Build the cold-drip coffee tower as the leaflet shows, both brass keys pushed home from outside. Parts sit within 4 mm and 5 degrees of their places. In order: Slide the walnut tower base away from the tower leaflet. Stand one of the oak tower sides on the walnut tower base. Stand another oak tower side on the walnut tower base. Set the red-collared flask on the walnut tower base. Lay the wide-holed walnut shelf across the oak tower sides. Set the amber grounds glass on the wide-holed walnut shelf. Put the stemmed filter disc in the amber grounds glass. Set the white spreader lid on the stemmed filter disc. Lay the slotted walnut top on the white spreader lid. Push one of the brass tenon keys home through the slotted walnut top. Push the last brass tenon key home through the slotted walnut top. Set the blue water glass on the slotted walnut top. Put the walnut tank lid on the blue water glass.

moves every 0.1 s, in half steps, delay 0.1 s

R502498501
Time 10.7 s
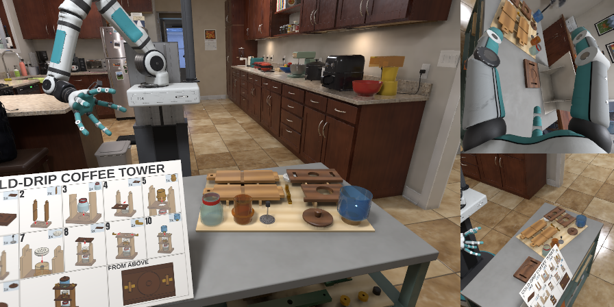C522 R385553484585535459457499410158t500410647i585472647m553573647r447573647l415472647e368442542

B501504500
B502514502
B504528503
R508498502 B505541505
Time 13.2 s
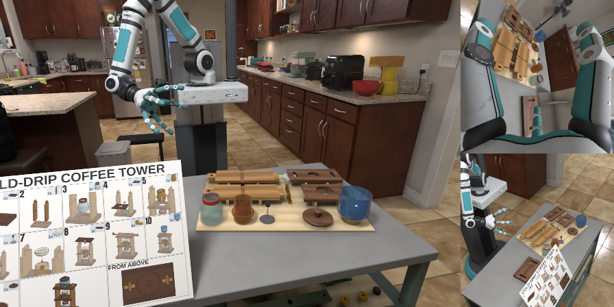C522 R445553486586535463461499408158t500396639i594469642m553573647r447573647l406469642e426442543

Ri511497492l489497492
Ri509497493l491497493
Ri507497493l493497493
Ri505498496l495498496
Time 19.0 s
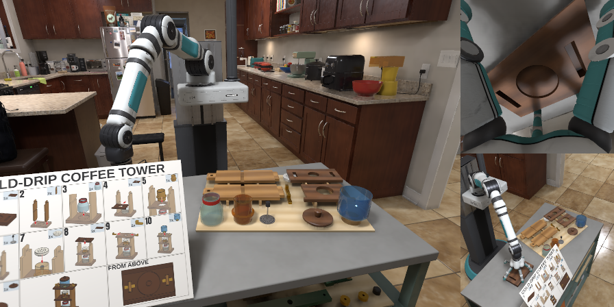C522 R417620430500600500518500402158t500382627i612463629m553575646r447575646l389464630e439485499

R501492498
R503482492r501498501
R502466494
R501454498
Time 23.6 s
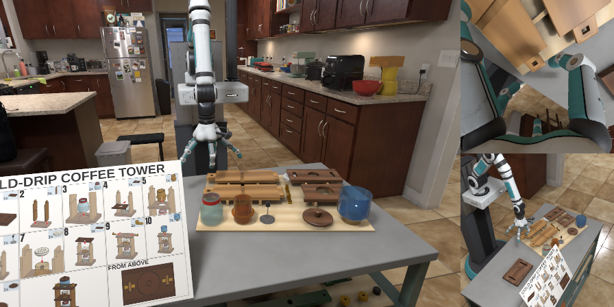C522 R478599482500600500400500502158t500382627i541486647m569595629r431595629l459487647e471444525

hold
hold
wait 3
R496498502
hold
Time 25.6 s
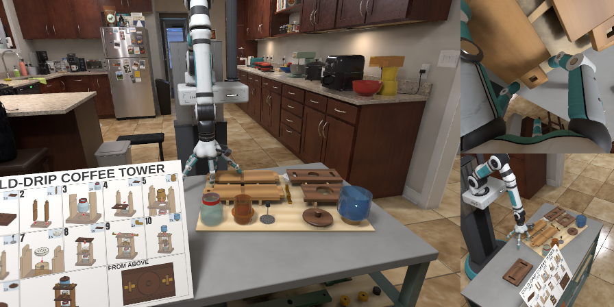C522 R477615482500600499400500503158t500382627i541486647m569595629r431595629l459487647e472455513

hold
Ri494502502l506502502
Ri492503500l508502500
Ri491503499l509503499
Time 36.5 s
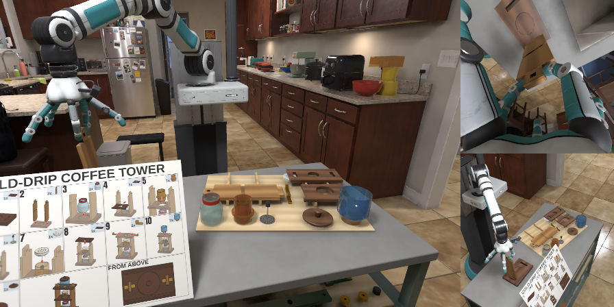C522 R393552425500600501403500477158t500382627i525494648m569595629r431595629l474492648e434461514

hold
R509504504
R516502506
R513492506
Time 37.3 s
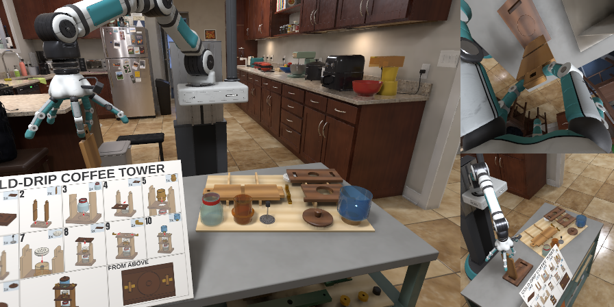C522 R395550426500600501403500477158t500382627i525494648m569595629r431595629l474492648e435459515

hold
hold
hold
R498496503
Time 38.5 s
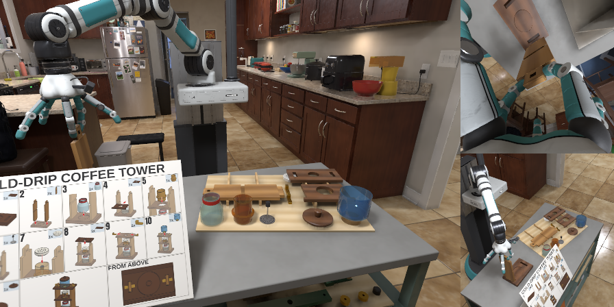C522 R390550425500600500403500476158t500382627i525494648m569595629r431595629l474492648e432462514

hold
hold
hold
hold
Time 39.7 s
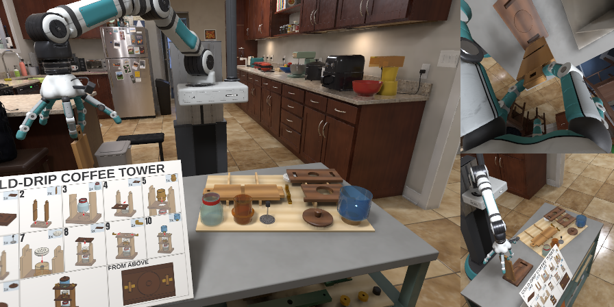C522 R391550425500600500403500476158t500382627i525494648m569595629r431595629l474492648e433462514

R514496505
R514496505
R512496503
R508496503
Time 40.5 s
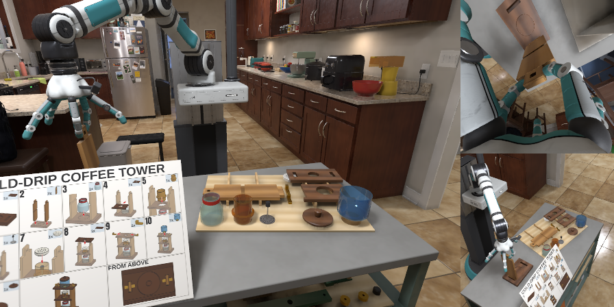C522 R394550425500600500403500476158t500382627i525494648m569595629r431595629l474492648e434460515

R502500504
R502504504
R501508503
R501510503
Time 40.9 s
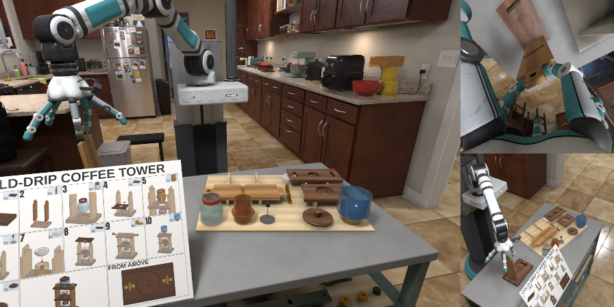C522 R394551426500600500403500476158t500382627i525494648m569595629r431595629l474492648e434460515

R501506503
hold
hold
R508500503
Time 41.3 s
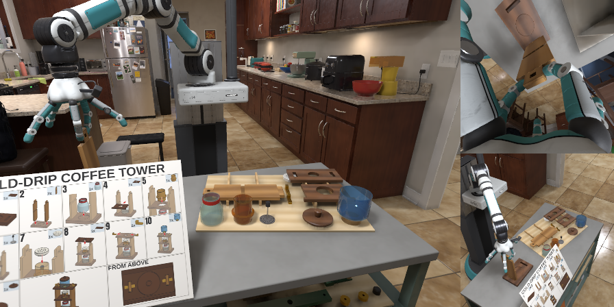C522 R394553426500600500403500476158t500382627i525494648m569595629r431595629l474492648e434461515

R511494505
R508484506
R502474504
R501480503
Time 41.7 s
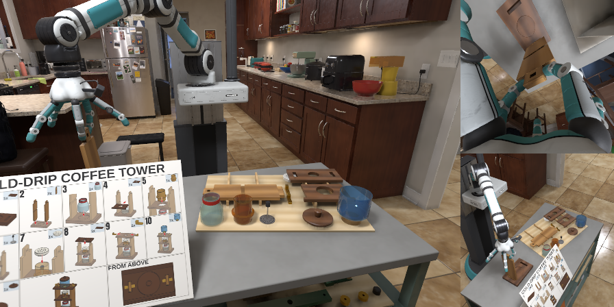C522 R395551426500600500403500476158t500382627i525494648m569595629r431595629l474492648e435460515

hold
hold
hold
hold
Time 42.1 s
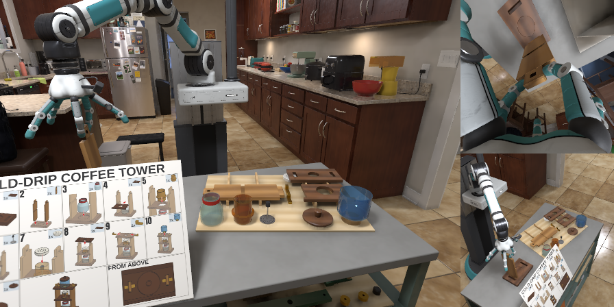C522 R395550426500600500403500476158t500382627i525494648m569595629r431595629l474492648e435459516

R499496502
R494496501
R492496502
R487496501
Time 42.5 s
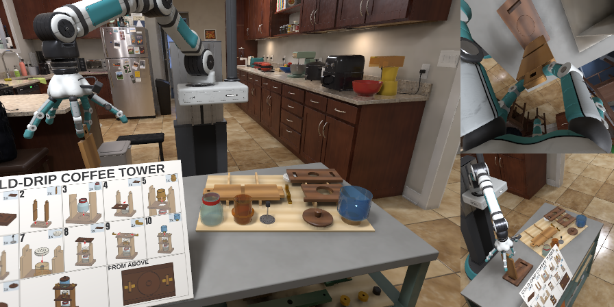C522 R394550426500600500403500476158t500382627i525494648m569595629r431595629l474492648e435460515

R483496500
R481498499
R481496499
R487496501
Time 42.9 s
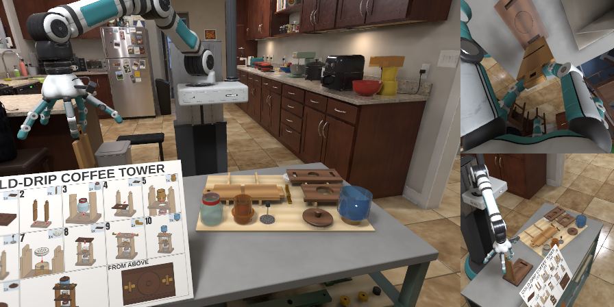C522 R391550425500600501403500476158t500382627i525494648m569595629r431595629l474492648e433462515

R492496502
hold
hold
hold
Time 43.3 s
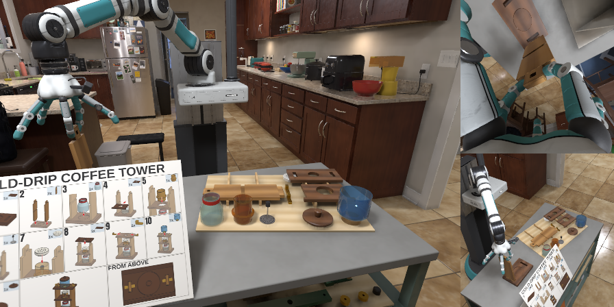C522 R389550425500600500403500476158t500382627i525494648m569595629r431595629l474492648e432463514

hold
hold
hold
R502498504
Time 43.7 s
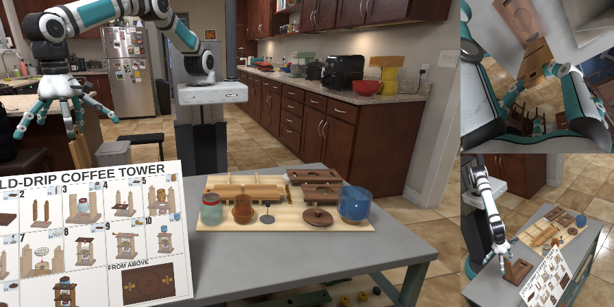C522 R389550425500600500403500476158t500382627i525494648m569595629r431595629l474492648e432463514

R505498503
R509498504
R512498503
R514498505
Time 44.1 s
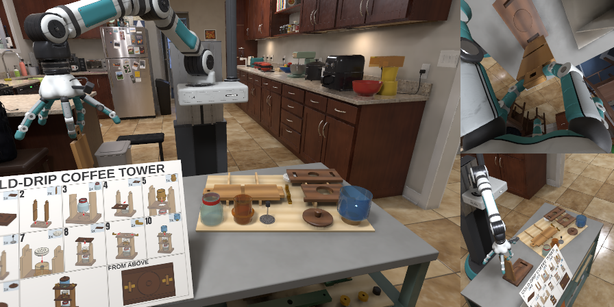C522 R390550425500600500403500476158t500382627i525494648m569595629r431595629l474492648e432462514

R514498505
R513496506
R511496505
R509496504
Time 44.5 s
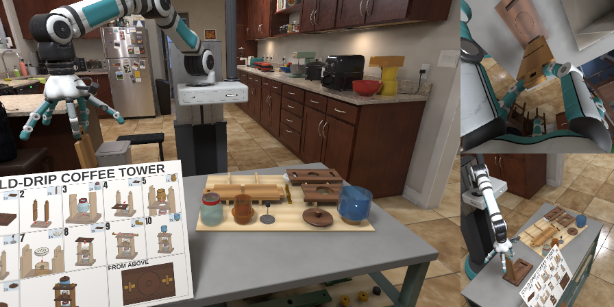C522 R393551426500600500403500476158t500382627i525494648m569595629r431595629l474492648e434461515

R508496503
hold
hold
hold
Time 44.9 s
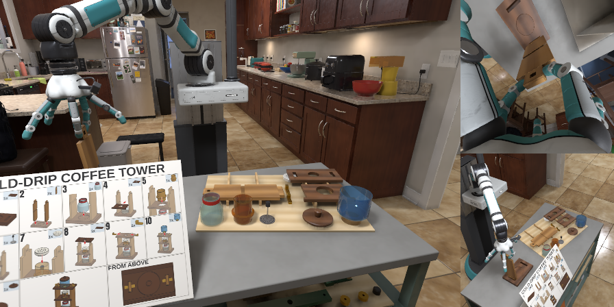C522 R394550426500600500403500476158t500382627i525494648m569595629r431595629l474492648e434460515

R501498503
R501502503
R501508503
R501510503
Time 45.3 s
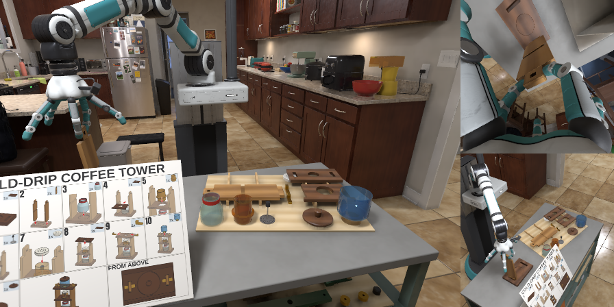C522 R394551426500600500403500476158t500382627i525494648m569595629r431595629l474492648e434460515

R501508503
R502504504
hold
hold
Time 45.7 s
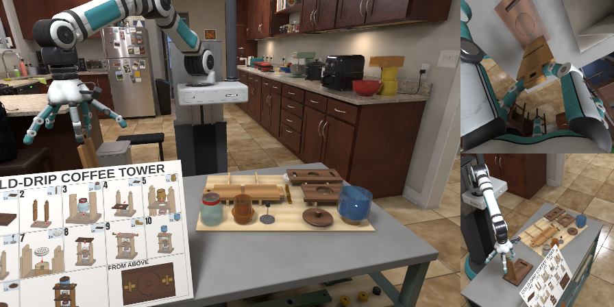C522 R394553426500600500403500476158t500382627i525494648m569595629r431595629l474492648e434461515

hold
R509498504
R518500505
R523502506
R520504506
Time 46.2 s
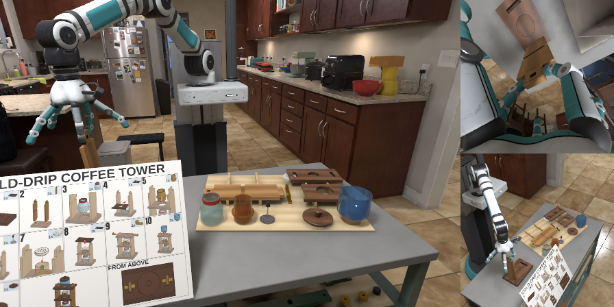C522 R395554426500600500403500476158t500382627i525494648m569595629r431595629l474492648e435460515

R511508505
R505510503
hold
hold
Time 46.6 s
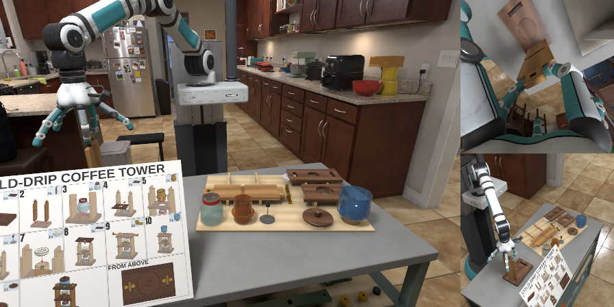C522 R398556426500600500403500476158t500382627i525494648m569595629r431595629l474492648e436460515

hold
R501498503
hold
hold
R501500503
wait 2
Ri507498500l493498500
Ri506498499l494498499
Ri506498499l494498499
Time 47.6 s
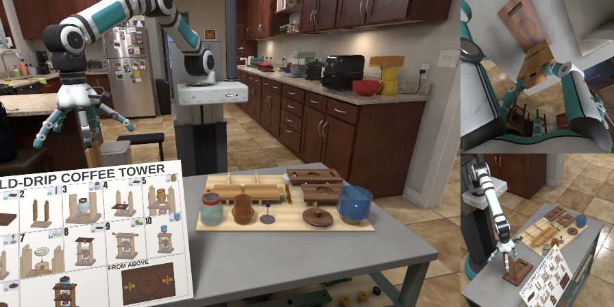C522 R398556426500600500403500476158t500382627i528493647m569595629r431595629l472491648e436460515

Ri507498500l493498500
R499498502i508496500l492497500
Ri508496500l492497500
R501498503i506496500
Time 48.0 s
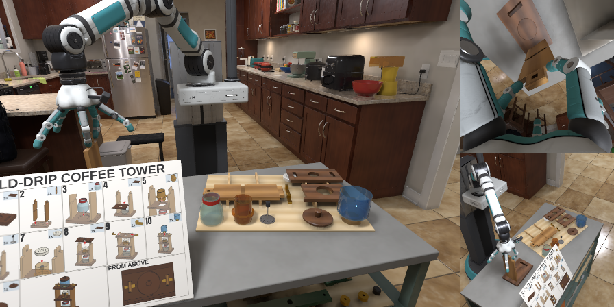C522 R398557426500600500403500476158t500382627i536490647m569595629r431595629l464488647e436460515

hold
hold
hold
hold
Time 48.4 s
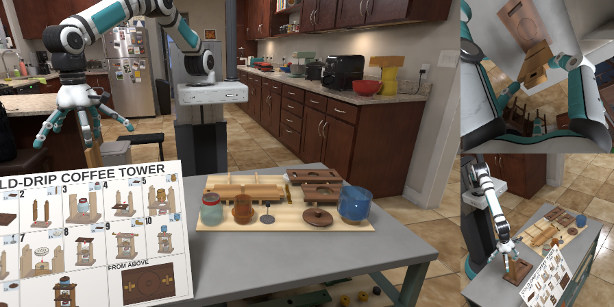C522 R398557426500600500403500476158t500382627i540487647m569595629r431595629l460487647e436460515

hold
hold
R501472503
R503448502499500502500
R511446505496500502500
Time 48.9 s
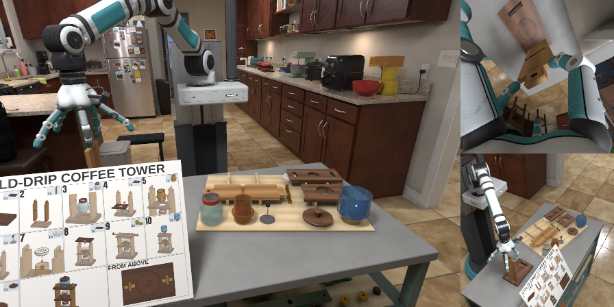C522 R398555426500600500403500476158t500382627i541487647m569595629r431595629l460487647e436459515

R523460508493500503500
R546484514484502506500
R570502521473504508500
R589514526463506509500
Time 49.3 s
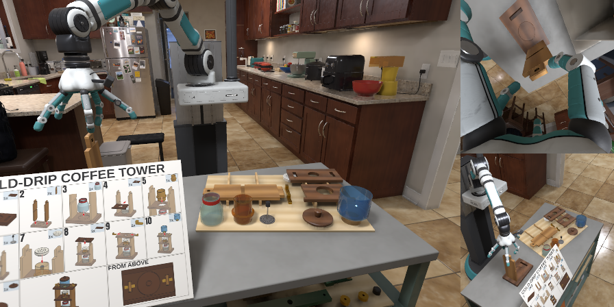C522 R403547427497600494403496477158t500382627i541487647m569595629r431595629l460487647e440451521

R599520528458506508500
R604526529458506505500
R606530525460508499500
R604538522471508493500
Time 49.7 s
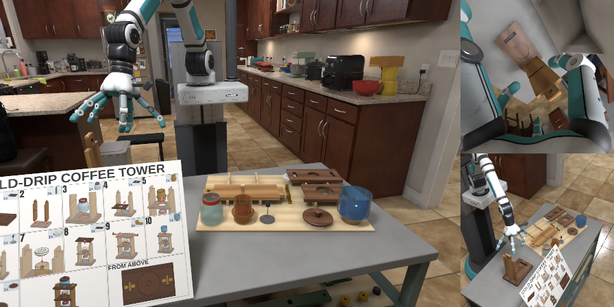C522 R423551432491594466402485484158t500382627i541487647m569595629r431595629l460487647e451438536

R599546521486510488500
R590560520495512487500
R579572522497512486500
R570580528503510485500
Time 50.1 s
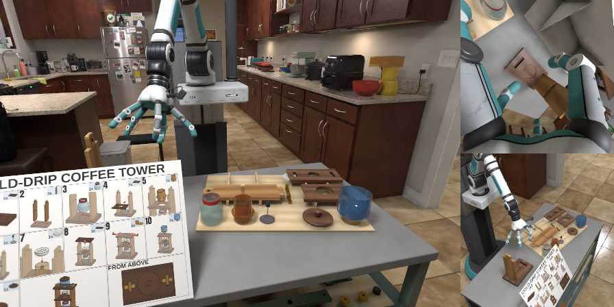C522 R444561436493589454401489494158t500382627i541487647m569595629r431595629l460487647e458436538

R565582532512508486500
R564582534524506490500
R566580535537504491500
R568578536543504493500
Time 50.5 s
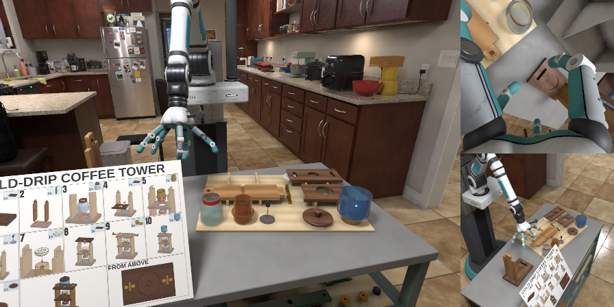C522 R459579442498593462400499500158t500382627i541487647m569595629r431595629l460487647e462441529

R568574536544502496500
R559564530537500499500
R543548522526500501500
R524530514514500500500
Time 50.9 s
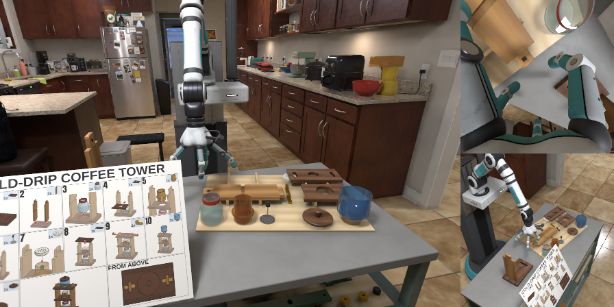C522 R473596450500600492400501502158t500382627i541487647m569595629r431595629l460487647e468452516

R510514509507500500500
R502504504
R501500503501500498500
hold
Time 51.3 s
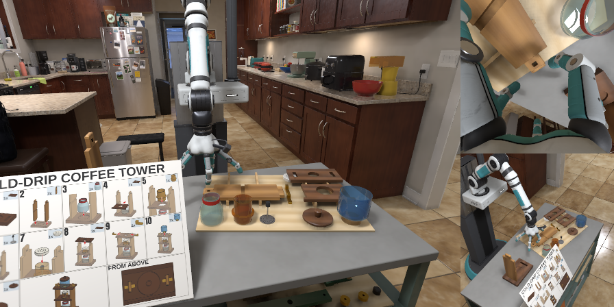C522 R477600452500600499400500502158t500382627i541487647m569595629r431595629l460487647e470456513

hold
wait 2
R497498501
R494498501
hold
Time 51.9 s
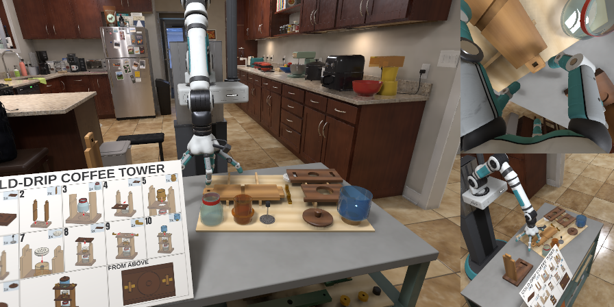C522 R477600452500600500400501502158t500382627i541487647m569595629r431595629l460487647e470456513

hold
hold
R499520502
R499542502
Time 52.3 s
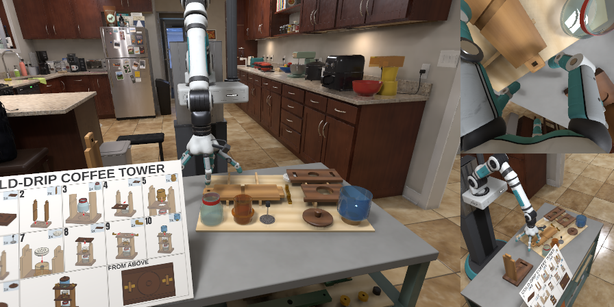C522 R476600452501600499400501502158t500382627i541487647m569595629r431595629l460487647e470456513

R499550502
R497546501
R498542503
R498536503499500502500
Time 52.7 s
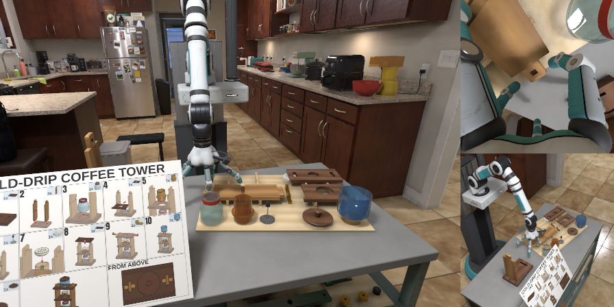C522 R476611452500600500400500502158t500382627i541487647m569595629r431595629l460487647e470462508

R499520502
R499506502500500500500
hold
hold
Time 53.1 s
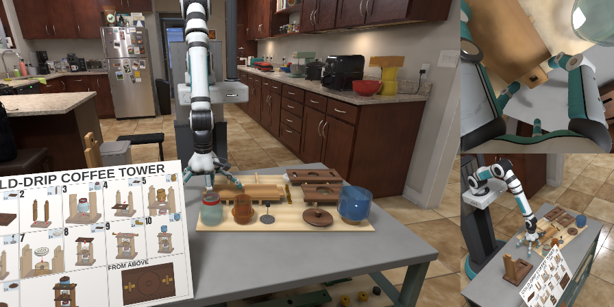C522 R476615452500600500400500502158t500382627i541487647m569595629r431595629l460487647e471465506

Ri491503500l508503500
Ri494502502l506502502
Ri494502502l506502502
Ri493502501l507502501
Ri491503499l509503499
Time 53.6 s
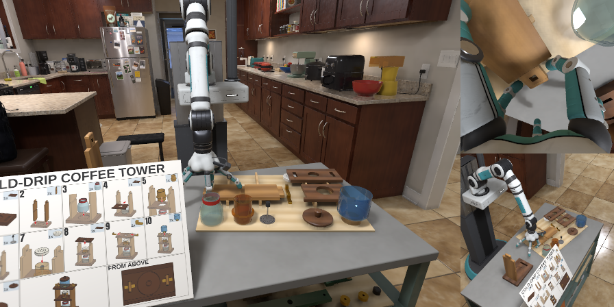C522 R476615452500600500400500502158t500382627i535489649m569595629r431595629l465489649e471465506

Ri490503498l510503498
Ri491503498l509503498
Ri492503498l507502498
Ri489503496l511504496
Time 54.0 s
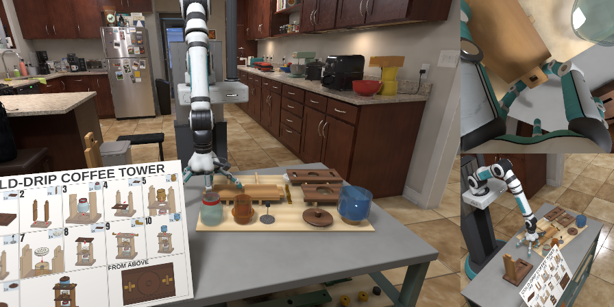C522 R476615452500600500400500502158t500382627i526492648m569595629r431595629l474492648e471465506

Ri488503495l512504495
Ri487502494l513503494
Ri486500494l514501494
R499494502i486499494l514499494
R497472501i485498494l515498494
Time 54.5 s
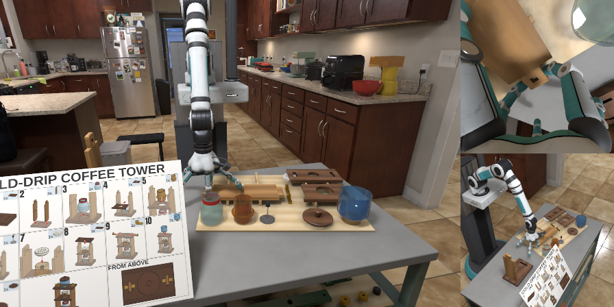C522 R476615452500600500400500502158t500382627i525493648m569595629r431595629l474494648e471465506

R499444502
R506416502
R516400501
R529396500
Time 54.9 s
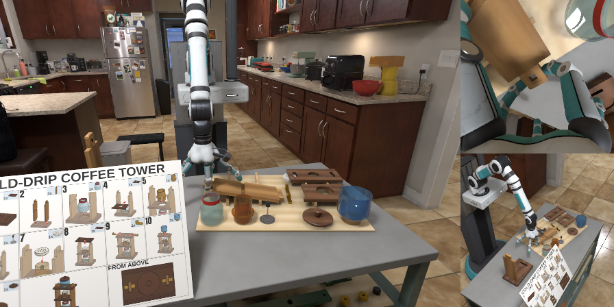C522 R477605452500600500400500502158t500382627i525491648m569595629r431595629l475491648e470458511

R538400501
R548404501
R556408499
R566416499
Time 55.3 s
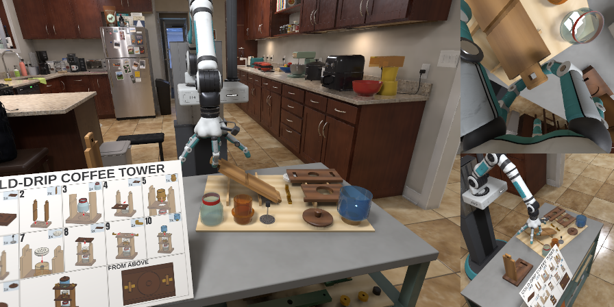C522 R485583452500600499400500502158t500382627i525491648m569595629r431595629l475491648e473447522

R575424500
R582434500
R588442499
R592450499
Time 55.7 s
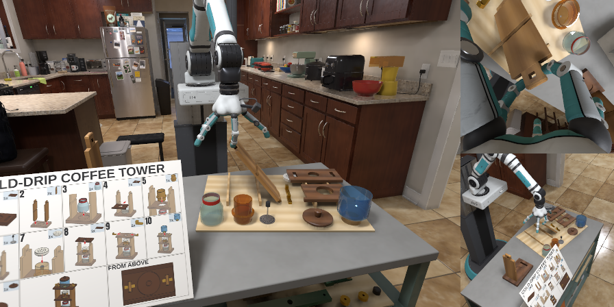C522 R501567451499600499400499502158t500382627i525491648m569595629r431595629l475491648e478442529

R595458499
R592468499
R587476500
R575484500
